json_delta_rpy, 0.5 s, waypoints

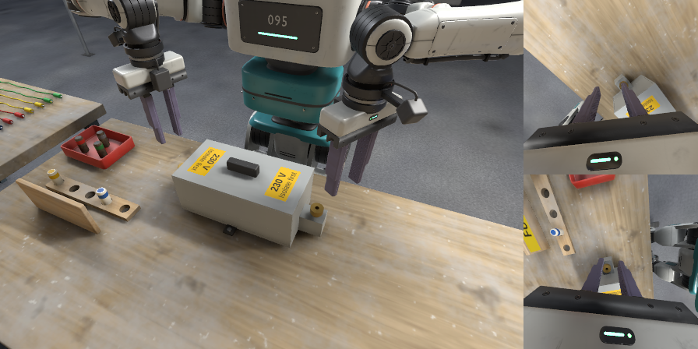R 410 -155 138, 1 0 -100, -95 31 -1, 34. L 393 250 136, 0 0 -100, 86 -51 1, 50. Base. Camera 807 294 521, -65 -34 -68, -45 89 -2

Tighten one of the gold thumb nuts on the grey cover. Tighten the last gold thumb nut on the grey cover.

{"right": {"position": {"x": -26.3, "y": -47.8, "z": 42.5}, "rotation": {"roll": -0.4, "pitch": 0.7, "yaw": 0.0}, "grip": 0.63}, "left": {"position": {"x": -30.1, "y": 45.6, "z": 43.5}, "rotation": {"roll": 0.2, "pitch": 0.5, "yaw": 0.0}, "grip": 0.61}}
